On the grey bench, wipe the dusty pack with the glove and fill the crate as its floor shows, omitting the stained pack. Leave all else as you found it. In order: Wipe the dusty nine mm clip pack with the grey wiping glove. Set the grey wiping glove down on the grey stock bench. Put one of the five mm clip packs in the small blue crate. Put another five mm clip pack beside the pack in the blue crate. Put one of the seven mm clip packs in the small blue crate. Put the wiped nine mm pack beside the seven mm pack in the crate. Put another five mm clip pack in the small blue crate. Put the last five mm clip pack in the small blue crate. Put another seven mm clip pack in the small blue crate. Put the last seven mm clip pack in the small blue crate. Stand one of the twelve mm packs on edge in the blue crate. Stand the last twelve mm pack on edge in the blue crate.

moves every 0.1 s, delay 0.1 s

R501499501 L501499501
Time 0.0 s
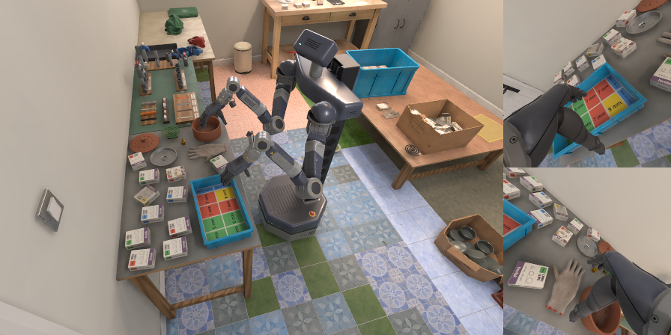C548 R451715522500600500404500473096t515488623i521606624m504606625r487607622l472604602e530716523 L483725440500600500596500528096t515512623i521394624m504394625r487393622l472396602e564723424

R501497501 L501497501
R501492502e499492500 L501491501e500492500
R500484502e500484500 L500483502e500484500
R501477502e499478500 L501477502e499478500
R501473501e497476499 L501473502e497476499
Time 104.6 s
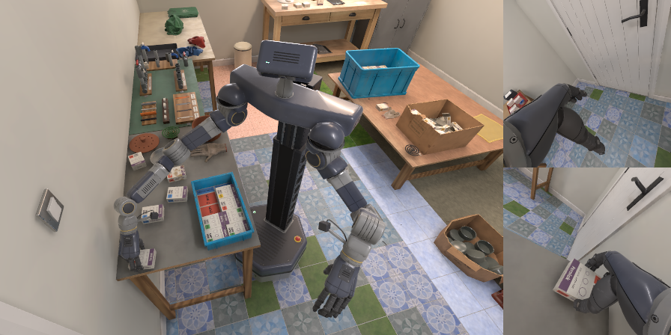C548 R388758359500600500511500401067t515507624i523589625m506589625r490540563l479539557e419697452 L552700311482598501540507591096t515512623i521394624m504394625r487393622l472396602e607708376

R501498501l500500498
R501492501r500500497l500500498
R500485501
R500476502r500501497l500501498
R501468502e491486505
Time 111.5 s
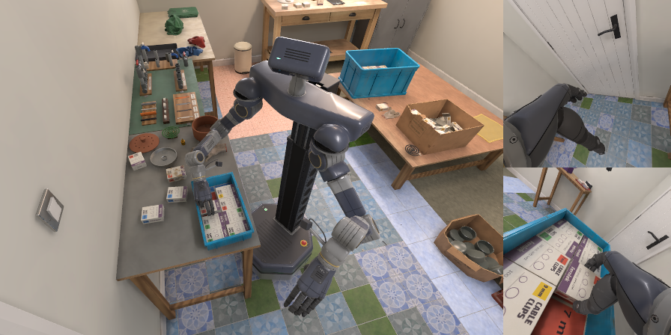C548 R451755419506598483530482406070t515504624i524589626m507589625r490543556l478542551e460723524 L534700313482598504557507582096t515512623i521394624m504394625r487393622l472396602e601707365

R501499501t500493500i500508500m500509500r500499502l500499501
R501491501t500492500m500510500r500496504l501498505
R499481502t500495500r500499505l500499504
R494470505500504500500m499501500r500499503l501498504
R488465510500509500500r500501504l501499504
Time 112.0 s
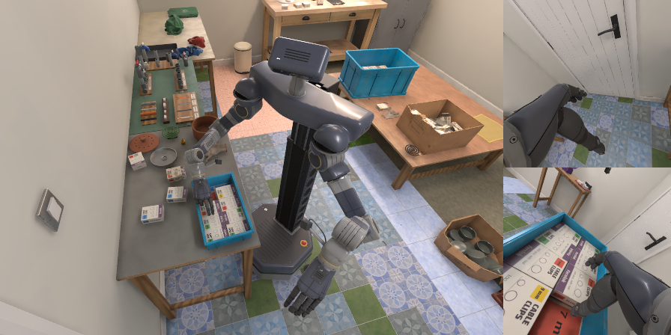C548 R451750420506598484529483406088t515496624i524598626m507600625r490541560l478540555e458722524 L534700312482598504557506582096t515512623i521394624m504394625r487393622l472396602e601707365

R475471520500513500500l501499504
R463481528501516500500r500501503l500501503
R456489532501516500500r500500502l500500501e507493520
R455494533501515500500l500500501e507493518
R455497534501515500500r500499501e508494515
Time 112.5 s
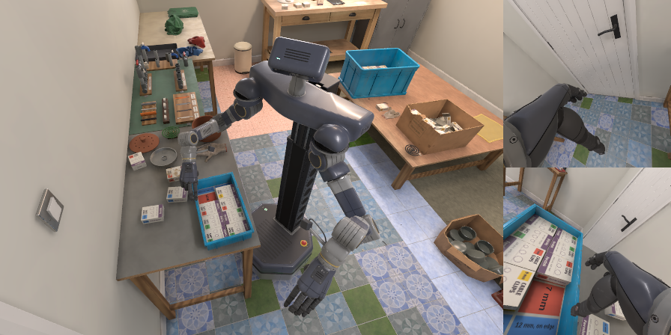C548 R433738433501599483504483401087t515496624i524598626m506598625r490541564l478539559e459718531 L534700313482598504557507582096t515512623i521394624m504394625r487393622l472396602e601708365

R455498533500514500500r500499501e507495513
R455499533500514500500e504494510
R455500533501514500500e501494508
R455500533501514500500e499493507
R455500532501514500500e497493506
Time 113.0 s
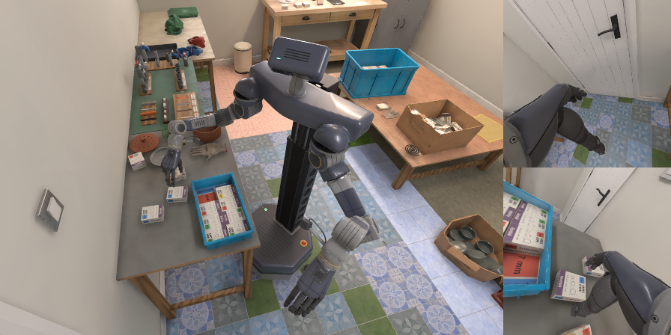C548 R408738451498599485477484404087t515496624i524598626m506598625r490540566l478539560e463715538 L534700313482598504557507582096t515512623i521394624m504394625r487393622l472396602e601707365

R456500532501514500500e495493504
R456499533501514500500e493492504
R455499533501514501500e491491503
R455499532501514501500e490490501
R456500532500514500500e488489500
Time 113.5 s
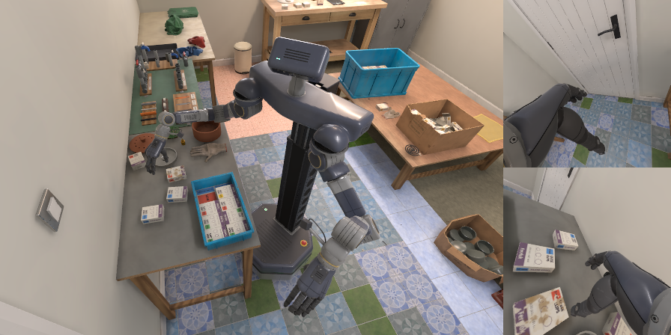C548 R384738469494599487452486413087t515496624i524598626m506598625r490540566l478539560e460711541 L534700313482598504557507582096t515512623i521394624m504394625r487393622l472396602e601708365

R456500532500514500500e487489499
R456501532501514501500e486489497
R457502531501514501500e485489496
R459506530501515501500e485490494
R460510529501516501500e485491492
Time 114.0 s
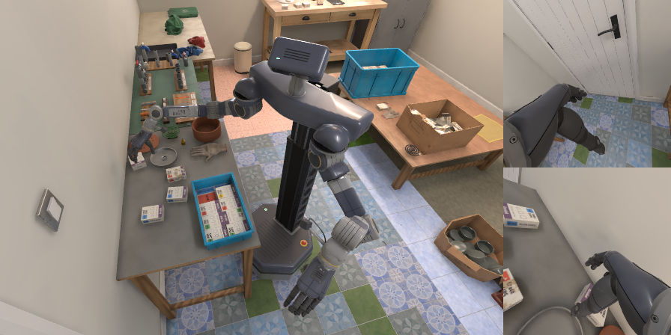C548 R359739487492599490431487429087t515496624i524598626m506598625r490540566l478539560e452705540 L534700313482598504557507582096t515512623i521394624m504394625r487393622l472396602e601708365

R465517526501516500500
R471522521501515500500
R482523513501511501500
R492520506501508501500
R499512502
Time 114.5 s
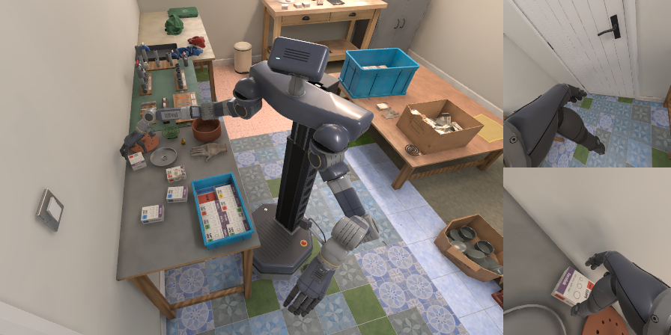C548 R344749498490599493415488448087t515496624i524598626m506598625r490540566l478539560e446702535 L534700313482598504557507582096t515512623i521394624m504394625r487393622l472396602e601707365

hold
hold
hold
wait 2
R501507499
R500515498
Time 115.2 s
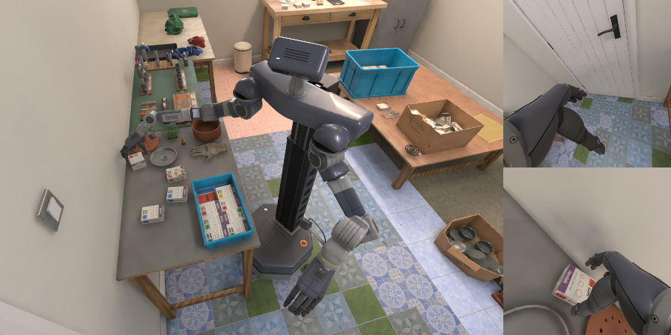C548 R344751499489599494414488450087t515496624i524598626m506598625r490540566l478539560e446704534 L534700313482598504557507582096t515512623i521394624m504394625r487393622l472396602e601707365

R500518499
R501516500
R501510500
hold
R501499501
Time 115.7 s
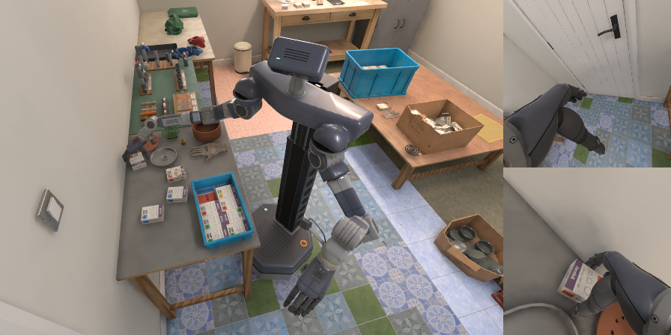C548 R344759498489599494414488450087t515496624i524598626m506598625r490540566l478539560e446707531 L534700313482598504557507582096t515512623i521394624m504394625r487393622l472396602e601707365

hold
Rt500504500i500496500m500495500
Rt500505500m500494500
Ri500496500m500494501
Rt500504500i500496500m500495501
Rt500504500i500496500m500495500
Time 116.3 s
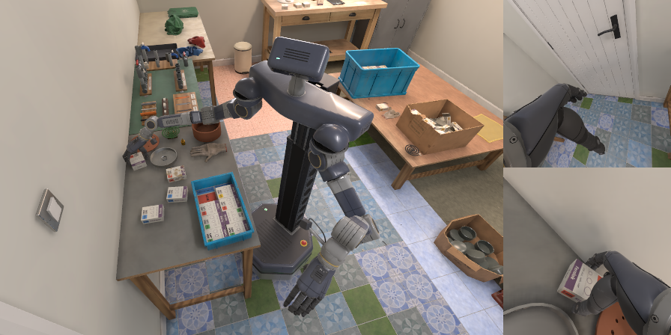C548 R344759498489599494414488450078t515500625i524594626m506593625r490540566l478539560e446707531 L534700313482598504557507582096t515512623i521394624m504394625r487393622l472396602e601707365

Rt500504500i500496500m500495500
Rt500504500i500496500m500495500
Rt500499500i500496500m501500500
Rt500501500i499500500m501500500
Rt500509500i499498500m500497499r500500499l500500499
Rt500516500i499495500m500493499r500500497l501500497
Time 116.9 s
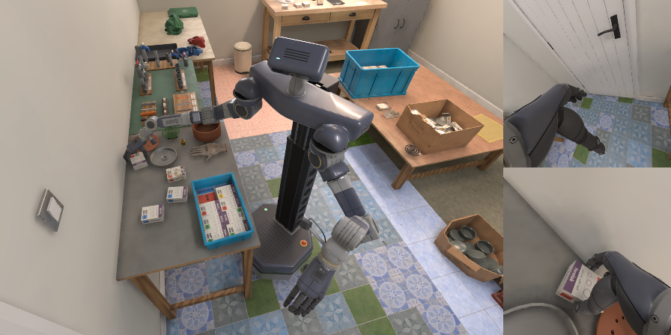C548 R344759498489599494414488450071t515502624i524588625m506589626r490540566l478539560e446707531 L534700313482598504557507582096t515512623i521394624m504394625r487393622l472396602e601707365

Rt500519500i500492500m500491499
Rr500500497l501501497
Rt501518499i500490500m500489499r500500497l501501497
hold
Rr500500497l500500498
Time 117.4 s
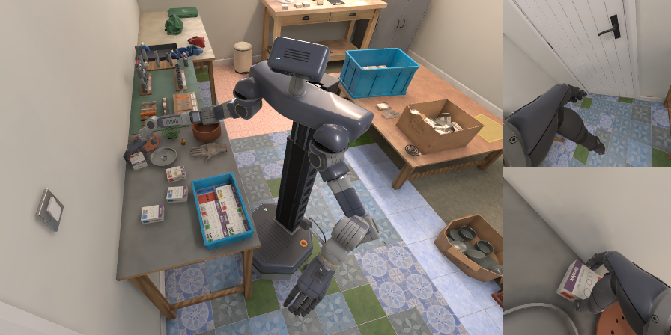C548 R344759498489599494414488450067t515506625i524588625m507588625r490540561l479540556e446707531 L534700313482598504557507582096t515512623i521394624m504394625r487393622l472396602e601707365

Ri499491500l500500498
R501498500m499490499r500501497l500500498
R501491500
R501482500e499493507
R502470500499498501500r499501499l500501499e498489510
R505462499499495501500e499488511
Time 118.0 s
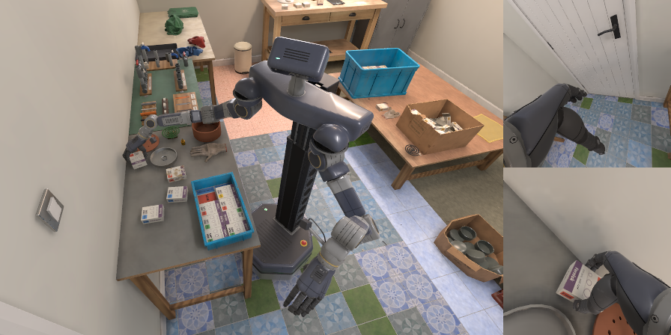C548 R344756498489599494414488450067t515506625i523588625m506587625r490541557l479540552e446705532 L534700313482598504557507582096t515512623i521394624m504394625r487393622l472396602e601708365

R516463494498489501500
R528470487498484501500m500491499r500501499l500501499
R538479481498481501500
R544487478497481500500e517509510
R548492476497482500500e519512508
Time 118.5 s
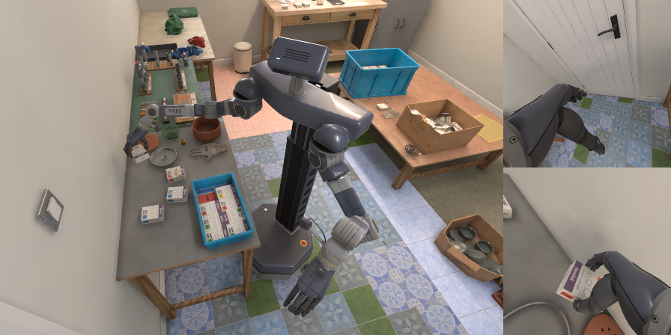C548 R354739492489599489428484433067t515506625i523588625m506587625r490542556l478542551e450704539 L534700313482598504557507582096t515512623i521394624m504394625r487393622l472396602e601708365

R550495475497482501500e520514505
R550498474497482501500e519514503
R549499474498482500500
R549500475498483500500
R550500475497483500500
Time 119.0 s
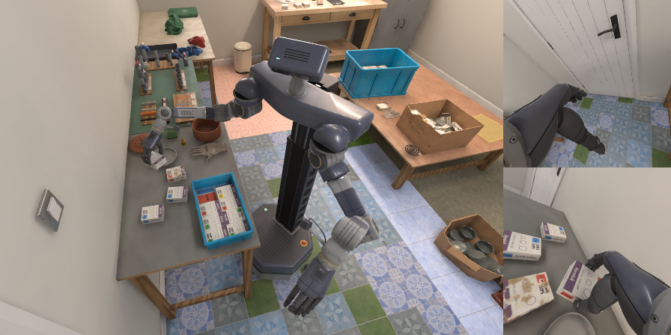C548 R380737478492598481454480413067t515506625i523588625m506587625r490543556l478542551e461711541 L534700313482598504557507582096t515512623i521394624m504394625r487393622l472396602e601708365

R550500475497483500500e516512498
R549500474498483500500e514510498
R549500474498483500500e513510496
R549500475497483500500e512510495
R548500475497483501500e511510495
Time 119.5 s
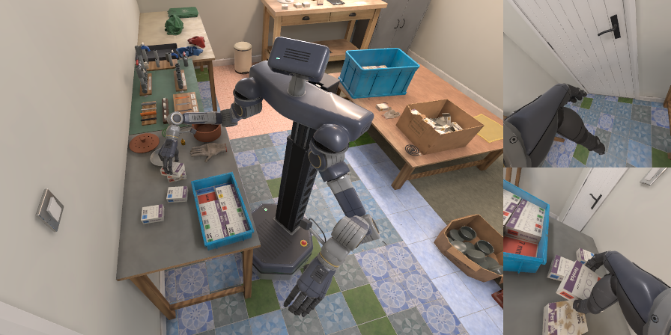C548 R407737463498597476483476404067t515506625i523588625m506587625r490543556l478542551e470718540 L534700313482598504557507582096t515512623i521394624m504394625r487393622l472396602e601707365

R548500475498484501500e509509494
R549499475498484500500e507508493
R548499476498484500500e505508492
R545500477498484500500e503507492
R540500479498486500500e501505493
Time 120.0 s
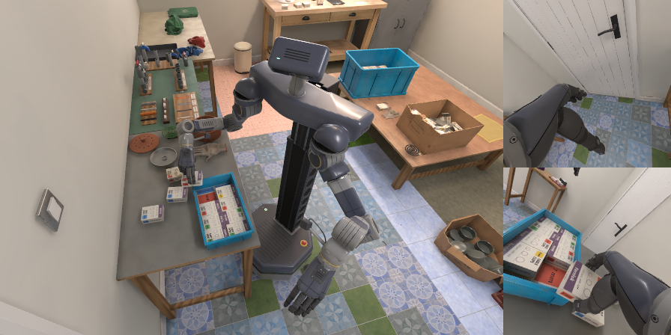C548 R433737448504596472514472405067t515506625i523588625m506587625r490543556l478542551e475723536 L534700313482598504557507582096t515512623i521394624m504394625r487393622l472396602e601707365

R531499484498489500500e500504494
R522499490498492500500e499503496
R512500495499496500500
hold
Rt500518499r500501500
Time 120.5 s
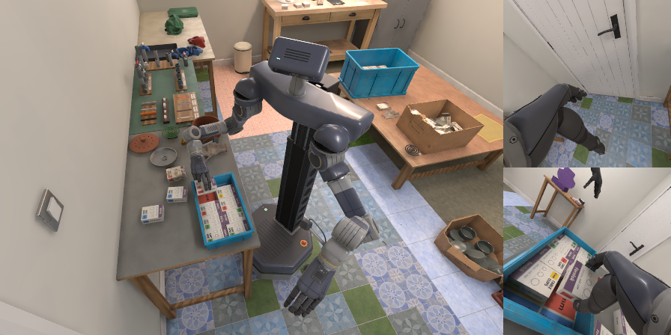C548 R448737440509595471531470410067t515506625i523588625m506587625r490543556l478542551e475725533 L534700312482598504557507582096t515512623i521394624m504394625r487393622l472396602e601708365

hold
R500501501
R499510500498499500500
R497520500497498501500
R496526500497498501500
R497528500
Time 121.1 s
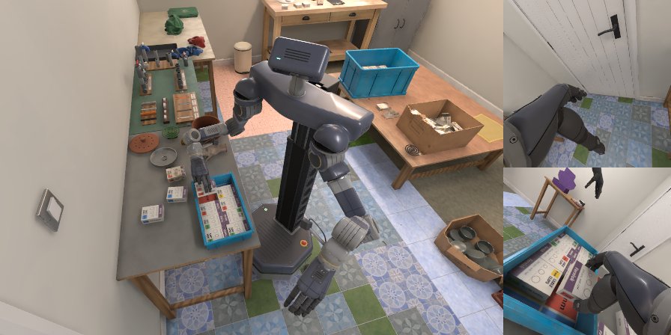C548 R447742440509595469532468411067t515506625i523587625m506587625r490543556l478542551e478727532 L534700312482598504557507582096t515512623i521394624m504394625r487393622l472396602e601707365

R498528500500500500500
R499525500
R502517495
R504509490t497518499i500492500
R503503493
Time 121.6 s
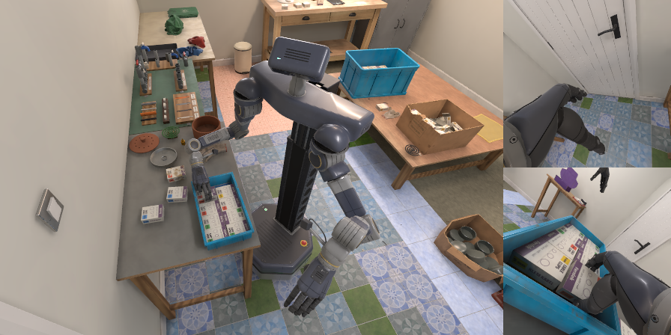C548 R447755438509594468533467412067t516506625i523588625m506587625r490543556l478542551e483729529 L534700313482598504557507582096t515512623i521394624m504394625r487393622l472396602e601707365

hold
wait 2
R501501499t498510500i500496500m500496500
Rt500501500i500501500m500500501
R501501499t500499500i500502500m500502500
Rt500498500i500503500m500503500
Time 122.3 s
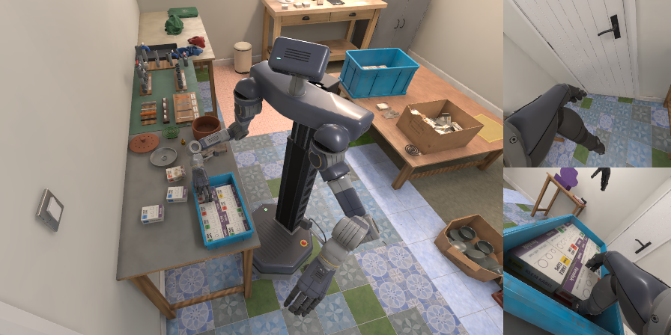C548 R447756436509594468533467411069t517503624i524588625m506587626r490543556l478542551e483730529 L534700313482598504557507582096t515512623i521394624m504394625r487393622l472396602e601707365

Rt500498500i500504500m500504499
R501498500t499494500i500508500m500510500r500499502l500499501
R501490501t499486499i500514500m500517500r500500504l501497503
R501481501500501500500t498486497i500512499r500499504l501498505
R501473501501505501500t499493498i500507499r500497505
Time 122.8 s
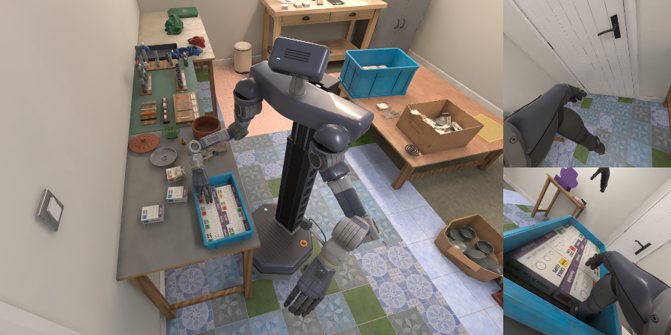C548 R447754436509594468533467411096t516490624i524601625m506602626r490543559l479539553e482730528 L534700312482598504557506582096t515512623i521394624m504394625r487393622l472396602e601707365

R500470500503510502500i500503499r500497504l500500502
R495472498505514503500t500502501r500499504l500500502
R491478496506517503500r500500502
R485485492506518503500r500500502l500500502
R480491489506518503500r500500502
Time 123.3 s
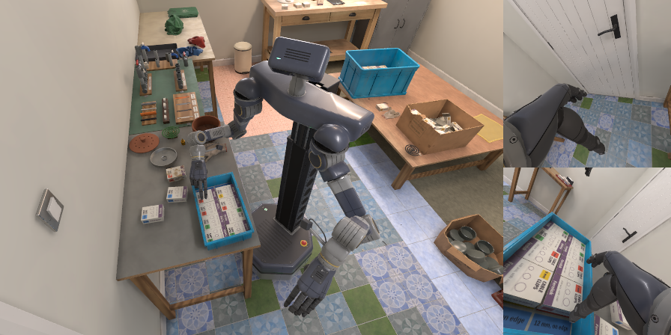C548 R444740435498597475512476404096t515488623i524606624m506606625r490540564l478539557e480729529 L534700313482598504557507582096t515512623i521394624m504394625r487393622l472396602e601707365

R476496488506518503500l500500502
R473499487506518504500
R472500487506519504500
R472500487506519504500
R472500486505518504500
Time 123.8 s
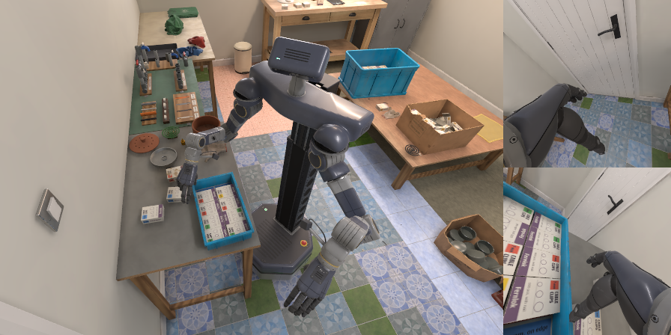C548 R429739428486599490479487403096t515487623i524606624m506606625r490540566l478539559e468728522 L534700312482598504557507582096t515512623i521394624m504394625r487393622l472396602e601707365

R471500486505518504500e470490480
R471500486506518503500
R471500487506518503500
R472500486506518504500
R472500486506518504500
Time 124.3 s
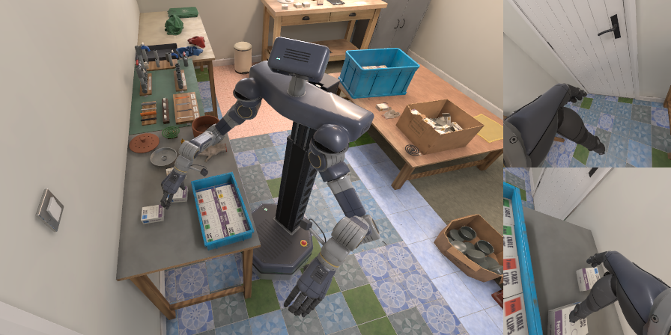C548 R412739421480598507448496415096t515487623i524606624m506606625r490540566l478539559e452723511 L534700312482598504557507582096t515512623i521394624m504394625r487393622l472396602e601708365

R472499486506518504500
R471499486506518504500
R471500486506518504500e481480466
R472500487506518504500e483479466
R474502488505518504500
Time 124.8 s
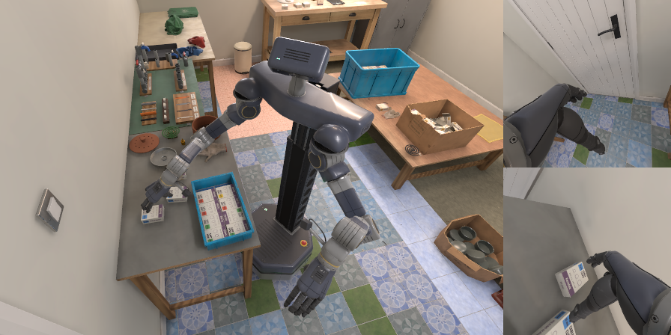C548 R396739414480594527422501437096t515487623i524606624m506606625r490540566l478539559e440714493 L534700312482598504557507582096t515512623i521394624m504394625r487393622l472396602e601707365

R478506490505517504500
R483511492505516503500
R488515494505516503500
R493519497505515503500
R497522499505514503500
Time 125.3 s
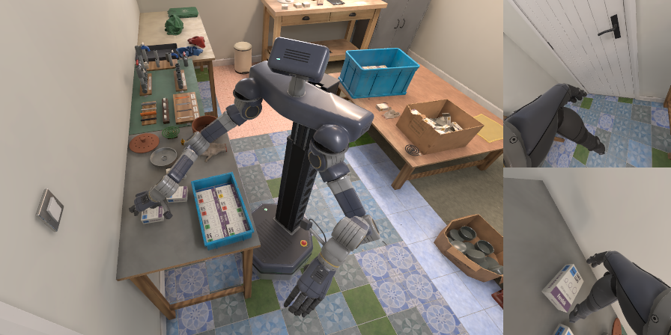C548 R387745409486590542406502465096t515487623i524606624m506606625r490540566l478539559e436706475 L534700312482598504557507582096t515512623i521394624m504394625r487393622l472396602e601708365

R499519500504511503500
R500513501502508502500
R500507501501504501500
R500502502
hold
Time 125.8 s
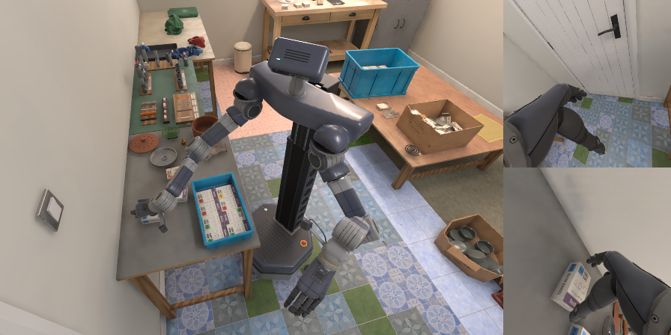C548 R386752409490587549402500480096t515487623i524606624m506606625r490540566l478539559e440705465 L534700312482598504557507582096t515512623i521394624m504394625r487393622l472396602e601708365

hold
hold
hold
R501506501
R501512502
R501515502500501500500
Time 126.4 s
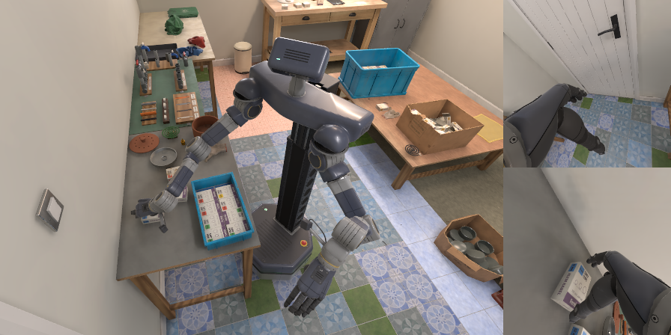C548 R386753409490587549402500480096t515487623i524606624m506606625r490540566l478539559e440705466 L534700312482598504557507582096t515512623i521394624m504394625r487393622l472396602e601708365

R500513501
R500508501
hold
hold
hold
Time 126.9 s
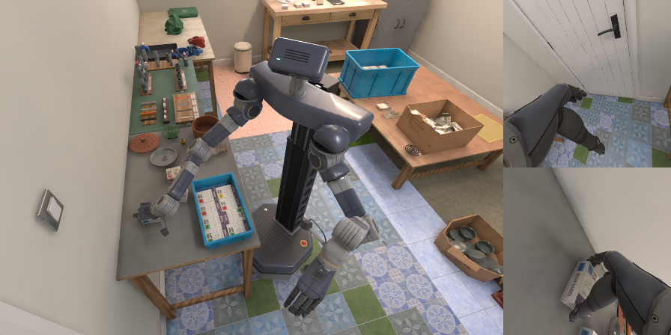C548 R386759409491587549402500481096t515487623i524606624m506606625r490540566l478539559e441707465 L534700312482598504557507582096t515512623i521394624m504394625r487393622l472396602e601708365

Rt500505502i500490502m500495500
hold
Ri500497501m500495500
Rt500499500m500495500
Rm500495500
Rm500495500
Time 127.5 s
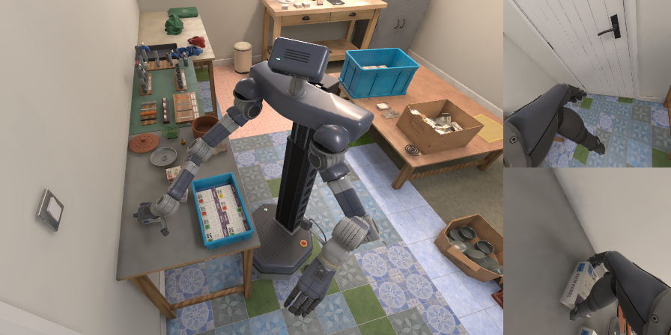C548 R386759409491587549402500481096t515490624i524602625m506600625r490540566l478539559e441707465 L534700312482598504557507582096t515512623i521394624m504394625r487393622l472396602e601708365

Rt500506502i500497501m500499500
Rt500515503i500493501m500496500r500500497l501500498
Rt500522504i499489502m500493500
Rt501521504m500491500r500500497l501501497
Rt501521503i499488501m500487499r500500497
